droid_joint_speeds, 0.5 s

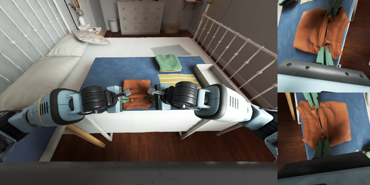R joints 89 40 -69 125 -135 70 -20, 497 -61 826, 47 44 -76, 84 4 54, 5. L joints 87 39 -68 128 -141 76 -12, 488 67 824, 51 -38 -77, -84 -6 -53, 4. Torso joints 337. Base. Head 0 52. Camera 212 0 1231, 62 0 -78, 0 -100 0

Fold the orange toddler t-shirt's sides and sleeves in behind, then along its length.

[0.00, 0.00, 0.00, -0.02, 0.04, 0.00, -0.01, 0.95, 0.01, 0.00, 0.01, -0.02, 0.05, 0.00, -0.01, 0.96, 0.000, 0.000, 0.000, 0.000, 0.00, 0.00]
